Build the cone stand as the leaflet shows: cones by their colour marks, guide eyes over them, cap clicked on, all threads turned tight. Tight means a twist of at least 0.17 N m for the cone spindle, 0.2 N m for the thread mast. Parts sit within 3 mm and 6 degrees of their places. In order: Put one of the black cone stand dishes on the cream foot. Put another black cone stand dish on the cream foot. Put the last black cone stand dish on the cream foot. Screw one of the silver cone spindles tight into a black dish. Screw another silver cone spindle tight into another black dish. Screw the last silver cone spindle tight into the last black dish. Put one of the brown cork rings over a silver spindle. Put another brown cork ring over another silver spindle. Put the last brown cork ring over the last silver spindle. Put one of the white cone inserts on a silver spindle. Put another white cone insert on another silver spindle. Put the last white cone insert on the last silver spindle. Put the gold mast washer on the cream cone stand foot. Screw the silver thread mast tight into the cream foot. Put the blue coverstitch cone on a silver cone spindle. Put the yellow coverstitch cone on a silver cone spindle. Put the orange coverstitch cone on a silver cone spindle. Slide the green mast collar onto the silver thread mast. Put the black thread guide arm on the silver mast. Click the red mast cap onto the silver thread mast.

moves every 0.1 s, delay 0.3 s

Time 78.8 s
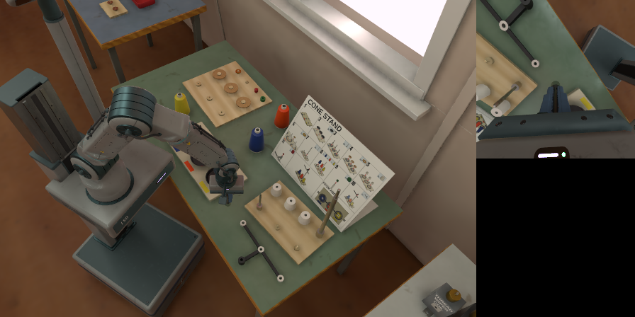C555 R489787405500600500400500495008e440656391

R473499548500481501500
R478499550500481500500
R483500552500482500500
R487500553501482500500
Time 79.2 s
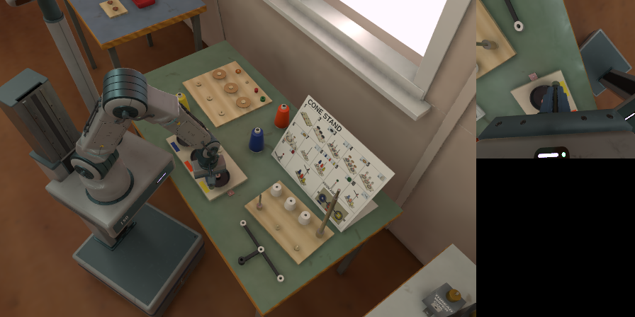C555 R473786425500600499406500465008e436651402

R490502551501482501500
R492505545500484500500
R493508537500487500500
R495510525501491500500
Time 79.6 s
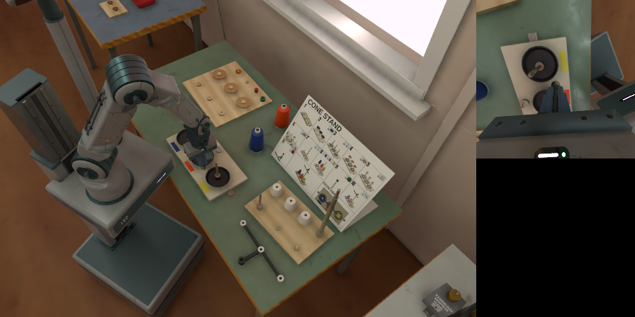C555 R466786444500600499417500444008e437651410

R498511512501494500500
R500508504500497500500
hold
hold
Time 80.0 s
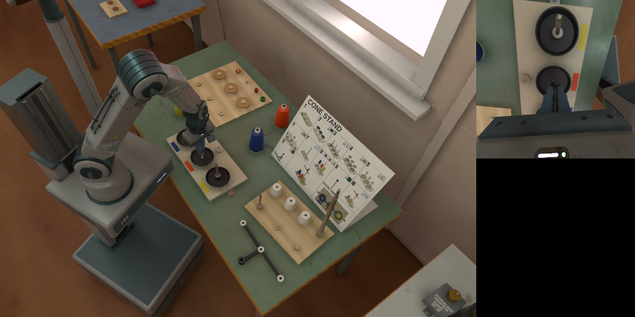C555 R463790461500600500431500428008e444656420

hold
hold
hold
R500501500
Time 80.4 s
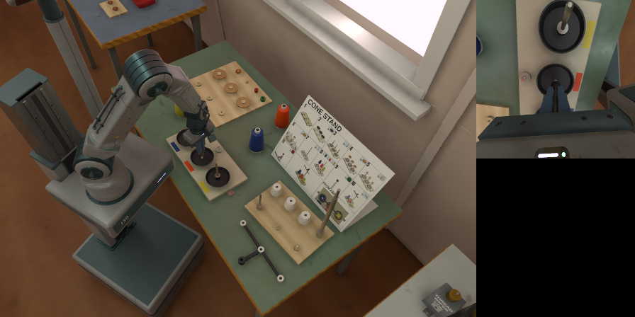C555 R463792461500600499432500427008e445657421

R500502500
R501503500
R501503500
R500504500
R500504500
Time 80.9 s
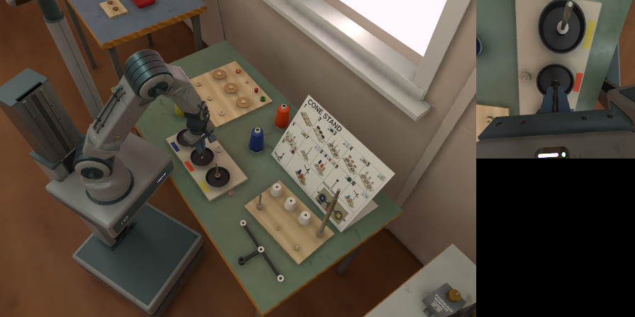C555 R464792461500600499432500427008e445657421

R500505500
R500505500
R500505500
R500505500
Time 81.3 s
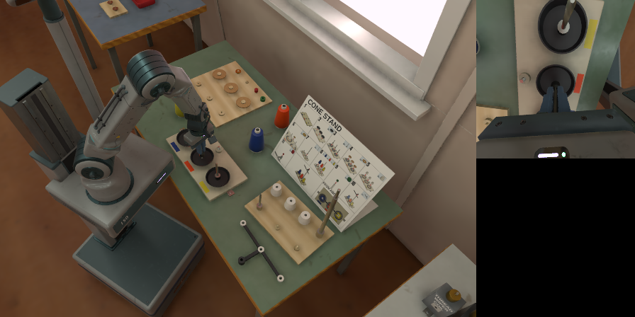C555 R464794461500600500432500427008e446658422

R500505500
R500504500
R500500500
hold
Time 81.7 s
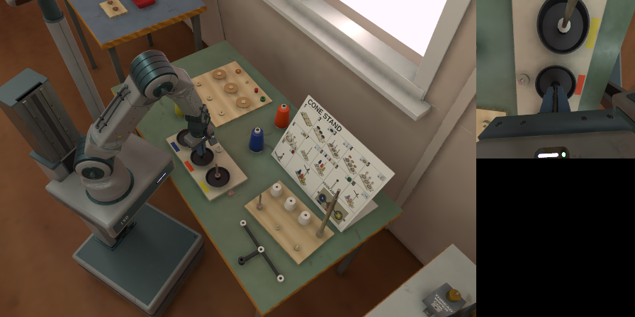C555 R464797461500600499432499427008e448659424

hold
hold
hold
hold
R500500500500516500500
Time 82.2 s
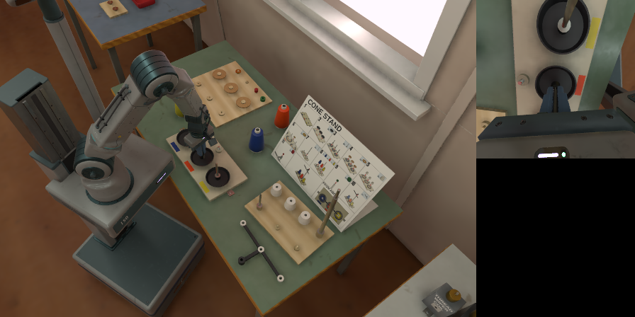C555 R464797461500600500432500427008e448660424

R500500500500534500500
R499500500500547500500
R499500500500553500500
R499500501500555500500
R499500501500556500500
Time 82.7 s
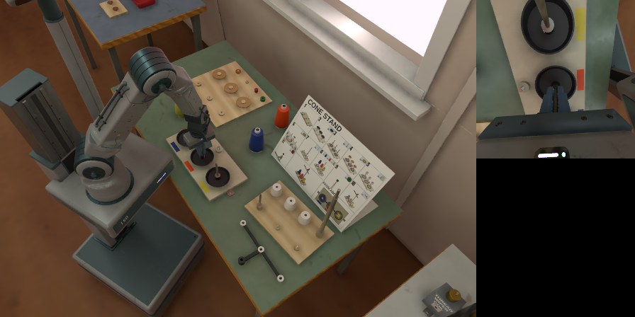C555 R464797461500600500412500452008e446659426

R499500501500556500500
R499500501501556500500
R498500501501556500500
R498500501500556501500
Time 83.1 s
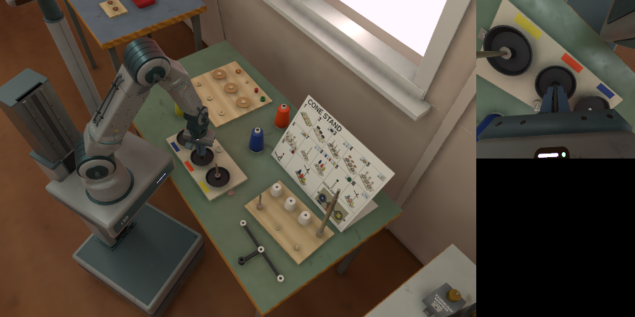C555 R464797461500600500405500531008e442657433

R498501501500556501500
R498501502500556500500
R498501502500556501500
R498501502501556501500
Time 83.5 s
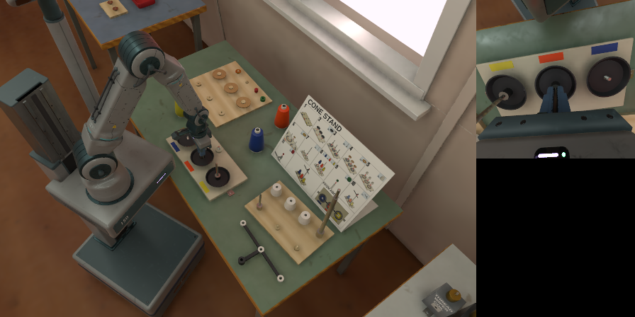C555 R464797461500600500458500591008e438656439

R498501502501556501500
R498501502500556501500
R498501502501556501500
R498501502501556501500
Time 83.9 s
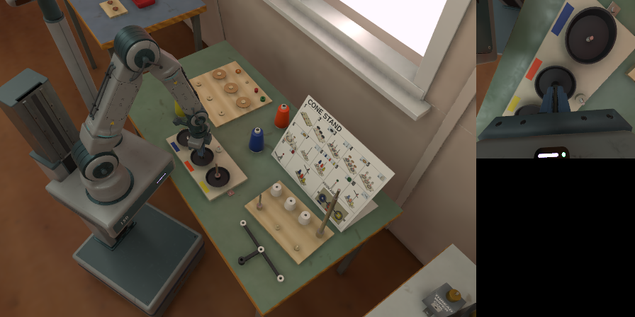C555 R464797461500600500538500592008e434656445

R498501503500556501500
R498501503500555501500
R498501503500550501500
R498501503500541501500
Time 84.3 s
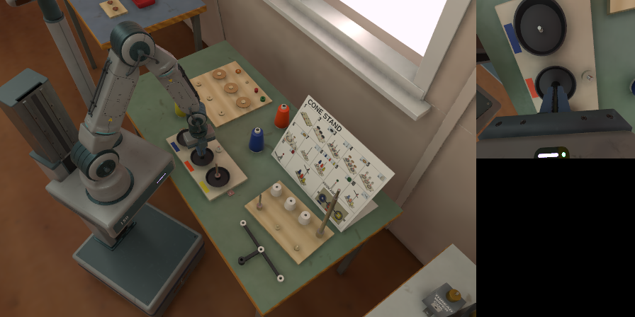C555 R464797461500600499594500535008e430657451

R498501503500524501500
R498502503501509501513
hold
hold
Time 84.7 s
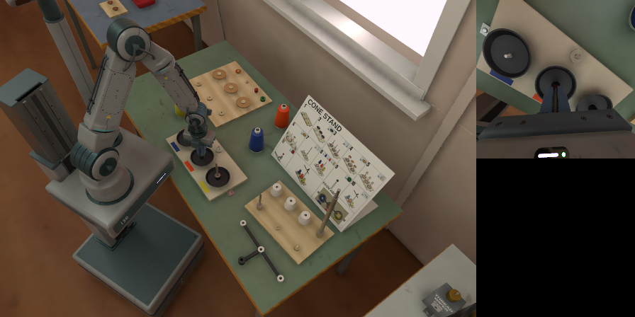C555 R464797461501600499595499469008e426658457

R500500499
hold
hold
hold
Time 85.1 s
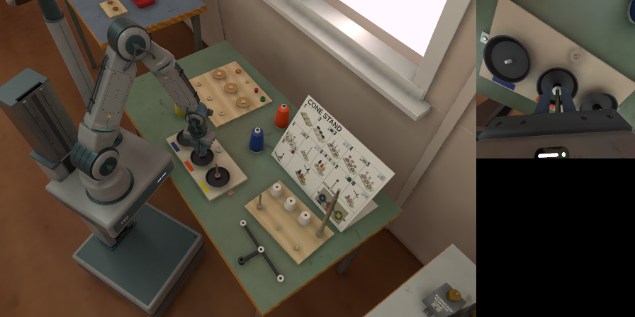C555 R464797462500600500594500466021e426659458

R500499500500483500500
R500499500500465499500
R500500500500453499500
R500500499500447499500
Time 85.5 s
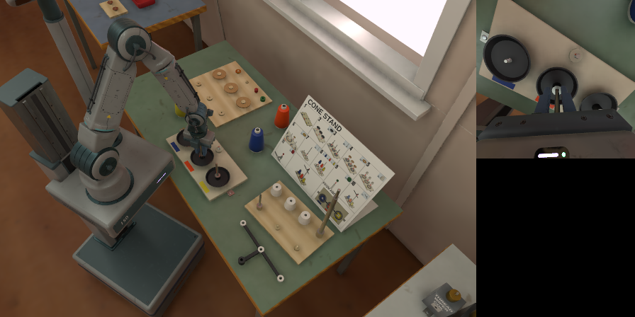C555 R464797461500600500595500468021e426659457

R500500500500444500500
R500500499500444500500
R500500500500444500500
R500499500500444500500
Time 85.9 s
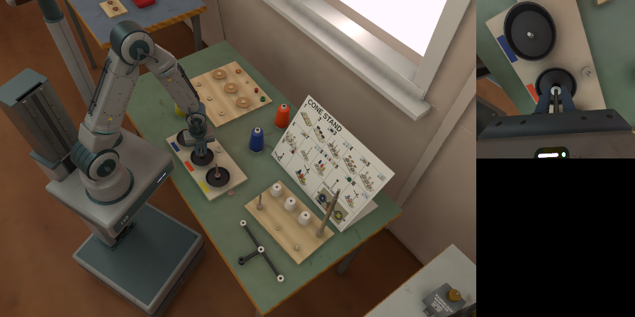C555 R464797461500600500593500538021e429657453

R500499500500444500500
R500500499500444499500
R500500499501444499500
R500499500500444500500
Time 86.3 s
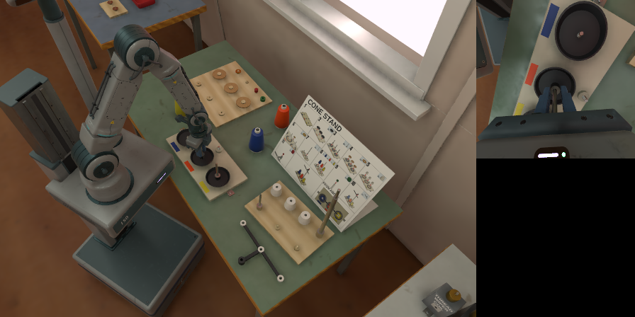C555 R464797461500600500535501594021e433657447

R500499500500445500500
R500500500500444500500
R500500499500444500500
R501500499500444500500
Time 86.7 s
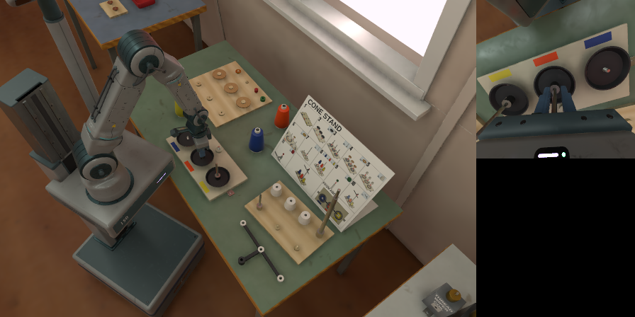C555 R464797461500600500446500584021e438657439

R500500500500444500500
R500500500500444500500
R500500500500444500500
R500500499500445500500
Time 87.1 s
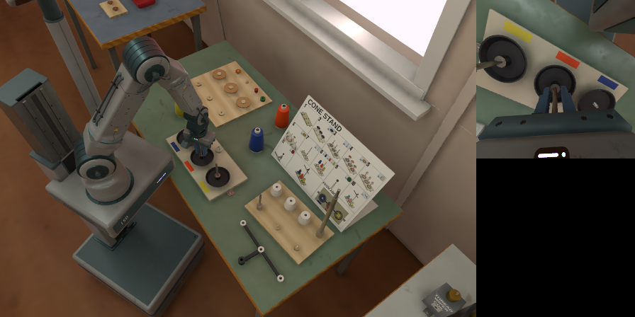C555 R464797461500600500404500527021e441657434

R501500499500444499500
R500500499500444500500
R500500500500444500500
R500500500500445500500
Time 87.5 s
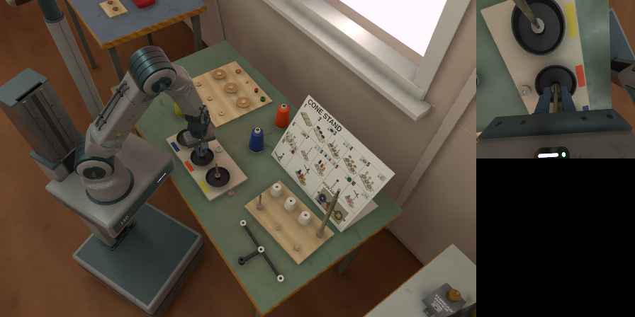C555 R464797461500600500415500448021e446659427

R500500500500450500500e509506486
R500500500500459500500
R500500500500475500500
hold
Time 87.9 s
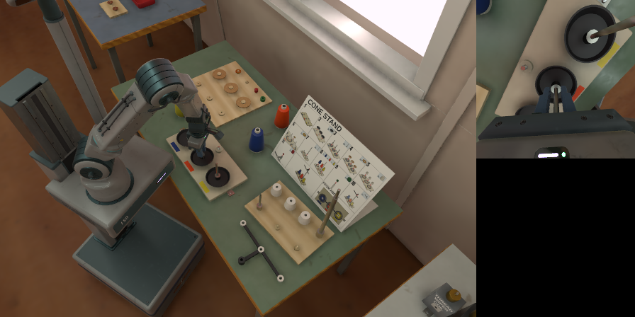C555 R464797461500600500479499402021e451662419

hold
hold
R500500500501501500479
hold
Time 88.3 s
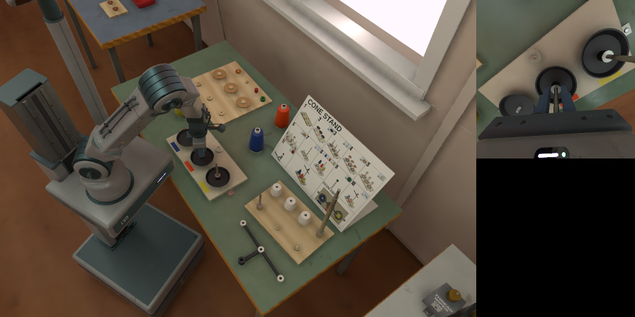C555 R464797461500600499510499400021e453663416

R500499501500500500500
hold
R500500500500509500500
R500500500500525500500
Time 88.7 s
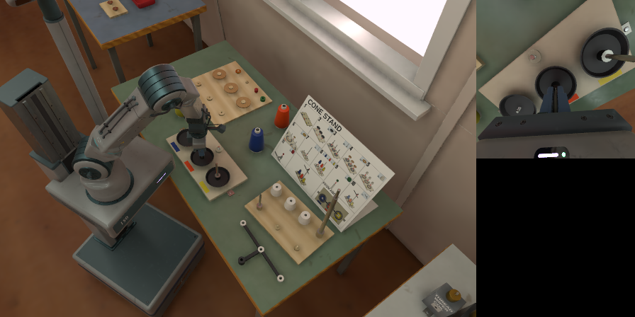C555 R464797461500600500509500400007e453663416

R500500500500540500500
R500500500500550500500
R500500500500555500500
R500500500500556500500
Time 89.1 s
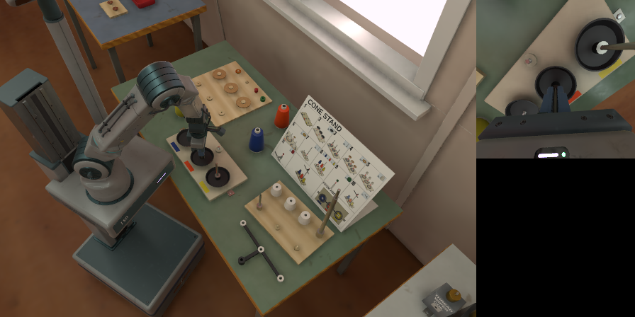C555 R464797461500600500485500401007e452662418

R500500500500556500500
R500500500500556500500
R500500500500556500500
R500500500500556500500
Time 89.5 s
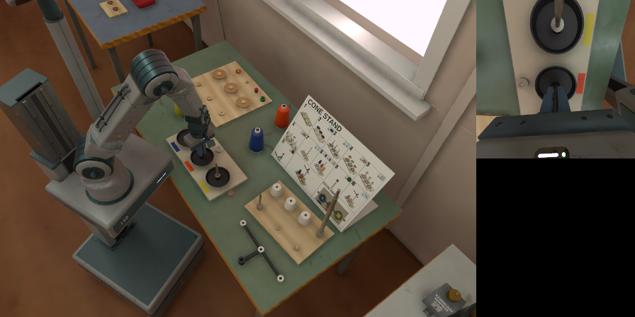C555 R464797461500600500419500441007e448659425

R500500501500556500500
R500500500500556500500
R500501500500556500500
R500501500500556500500
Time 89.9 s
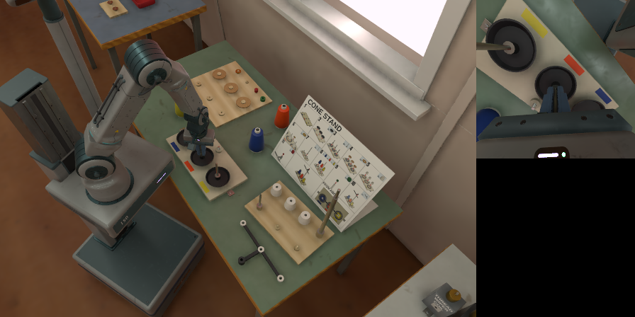C555 R464797461500600499402500520007e443658432

R500501500500556500500
R500501500500556500500
R500501500500556500500
R500501500500556500500
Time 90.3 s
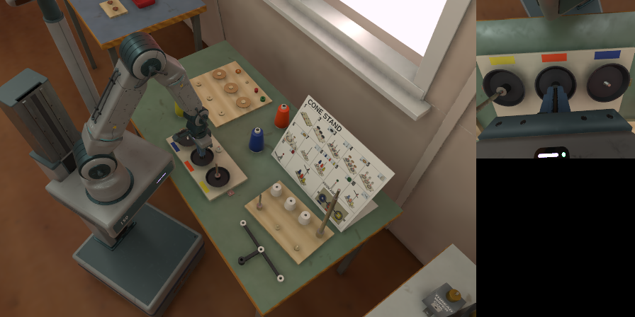C555 R464797461500600499448500585007e439657438

R500501500500556500500
R500501499500556500500
R500501499500556501500
R500501499500556501500
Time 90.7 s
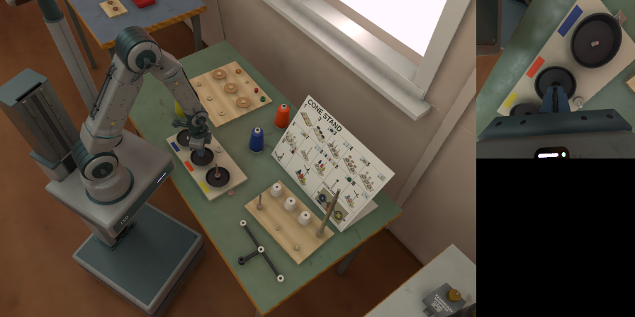C555 R464797461500600499528501596007e435657444

R500501499500556501500
R500501499500557501500
R500501499500553501500
R500502499500547501500
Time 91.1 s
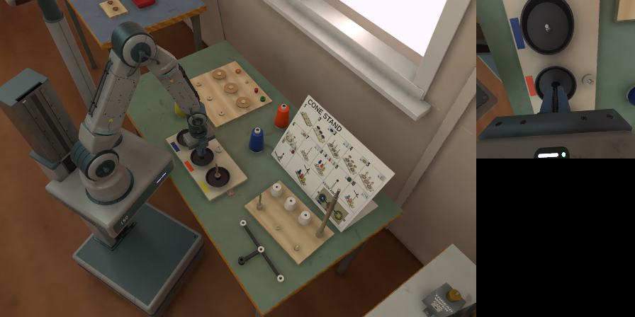C555 R464797461500600499589500545007e431657450

R500502499500533501500
R500502499500516500500
R500502499500504500513
hold
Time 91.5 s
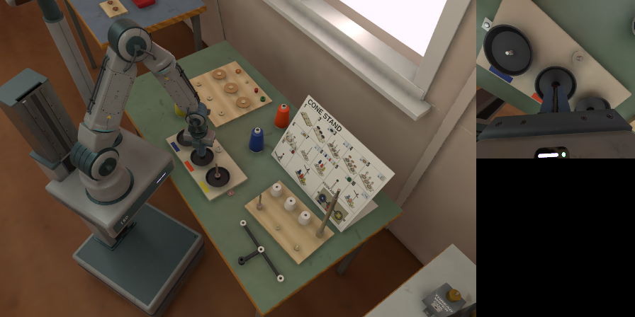C555 R464797461500600499596500474007e427658456

R499501499
hold
hold
hold
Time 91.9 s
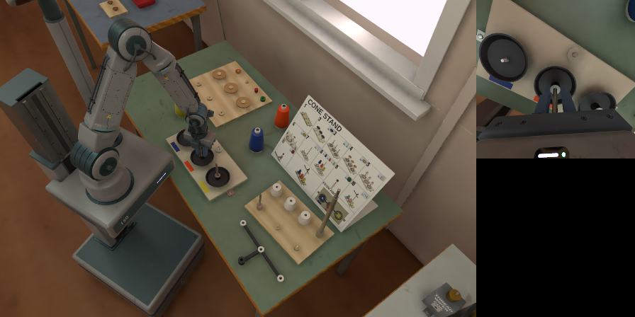C555 R464797460500600499594499466020e426659458

R500500500501483500500
R500500500501465500500
R500499500500453500500
R500499500500447500500
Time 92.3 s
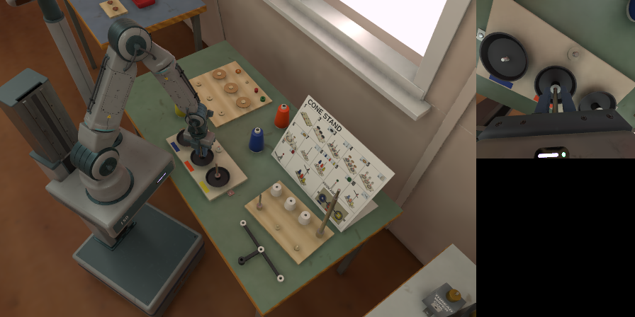C555 R464797460500600500595500468020e426659458

R500499500500445500500
R500500499500444500500
R500500500500444500500
R500500500501444500500
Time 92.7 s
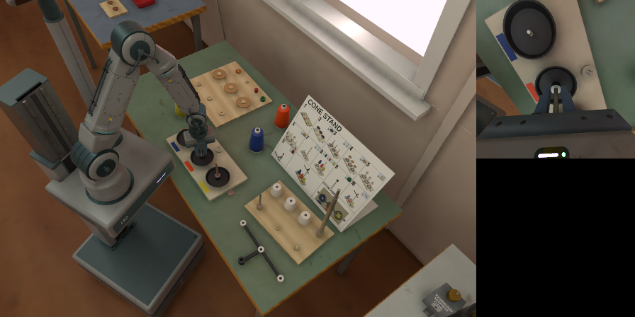C555 R464797461500600500593500538020e430658452

R500500500501444499500
R500499500500444499500
R500499500500444500500
R500500500500444500500
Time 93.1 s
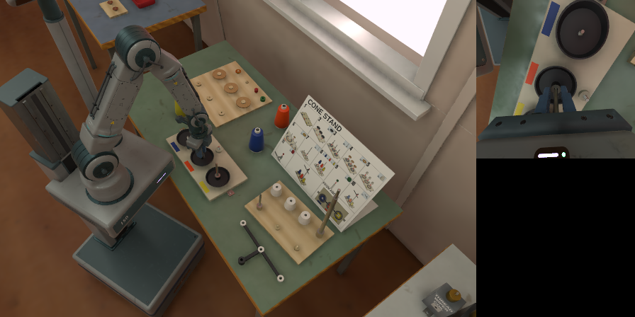C555 R464797461500600500535500594020e434657446

R500500500500444500500
R499500501500444500500
R500500500500444500500
R500500499500444500500
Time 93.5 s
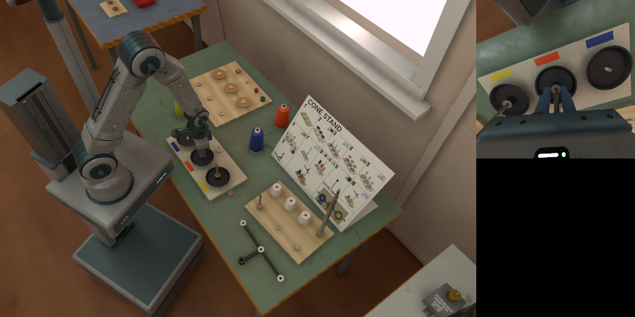C555 R464797461500600500455500589020e438657440

R500500500500444500500
R500500500500444500500
R500500500501445500500
R500499500501445500500
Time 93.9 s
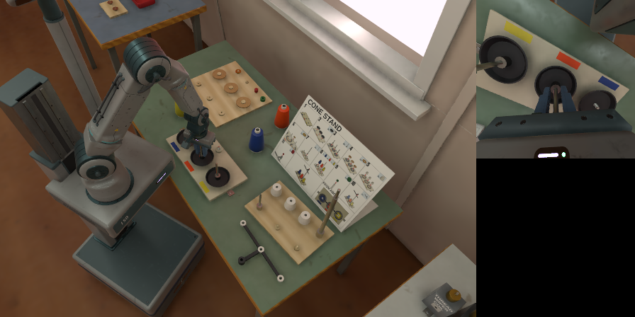C555 R464797461500600500404500527020e442657434

R500500500500444499500
R500500500500444499500
R500500500500444500500
R500500499500445500500
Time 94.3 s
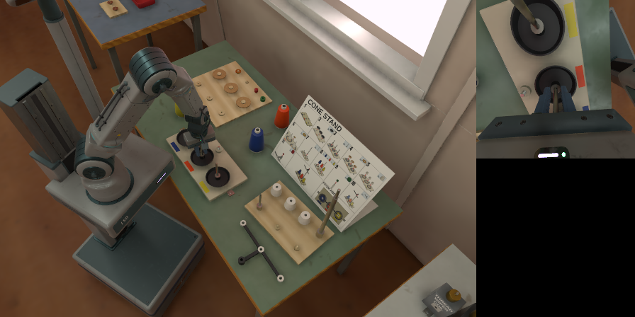C555 R464797461499600500414500448020e447659426

R500500500500450500500e509506486
R500500501500458500500
R500500500500475500500
hold
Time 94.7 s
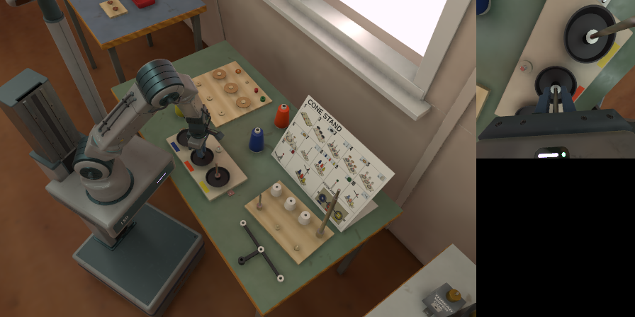C555 R464797461500600500479500402020e452662419

hold
hold
R500500500500500500479
hold
